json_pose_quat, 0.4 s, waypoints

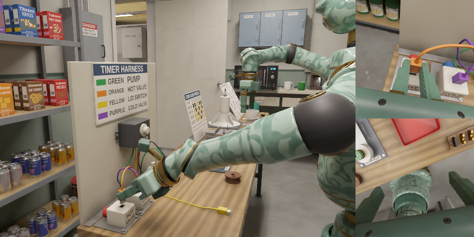R 453 -142 1009, 0 0 -100, 0 -100 0, 110. L 565 524 870, 82 16 -55, 18 -98 -2, 17. Camera 127 991 1192, 51 -84 -20, -86 -52 0
{"right": {"position": [0.453, -0.142, 1.009], "rotation": [0.000, 1.000, 0.000, -0.001], "gripper": 0.110}, "left": {"position": [0.565, 0.524, 0.870], "rotation": [0.053, -0.877, -0.075, -0.473], "gripper": 0.017}}

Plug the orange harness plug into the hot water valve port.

{"right": {"position": [0.453, -0.142, 1.008], "rotation": [0.000, 1.000, 0.001, -0.001]}, "left": {"position": [0.567, 0.523, 0.859], "rotation": [0.052, -0.875, -0.076, -0.475], "gripper": 0.000}}
